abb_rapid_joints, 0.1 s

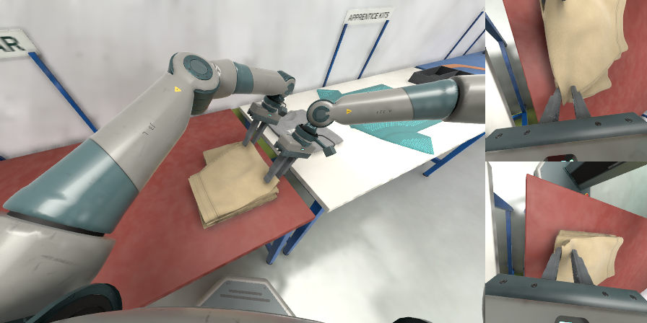R joints 106 37 -115 115 -60 53 34, 486 -66 63, -23 41 -88, -43 77 47, 26. L joints 101 -9 -123 49 116 -100 -102, 666 25 63, -23 41 -88, -42 77 47, 26. Torso joints 597. Base. Head 5 47. Camera 136 5 521, 68 6 -73, 8 -100 0
T_ROB_R: MoveAbsJ [106.2,36.5,-114.9,114.8,-60.0,52.7,33.8], vmax, fine, tool0;
T_ROB_R: g_MoveTo 26.4;
T_ROB_L: MoveAbsJ [101.3,-8.5,-122.8,49.0,116.4,-100.4,-101.7], vmax, fine, tool0;
T_ROB_L: g_MoveTo 26.2;
Set_torso [596.5];
Set_base [0.0,0.0,0.0];
Set_head [4.8,46.9];

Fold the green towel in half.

T_ROB_R: MoveAbsJ [108.5,36.6,-115.1,114.4,-60.1,55.1,34.4], vmax, fine, tool0;
T_ROB_L: MoveAbsJ [102.3,-8.5,-121.3,48.5,116.6,-99.5,-101.3], vmax, fine, tool0;
Set_base [0.0,-0.1,0.0];
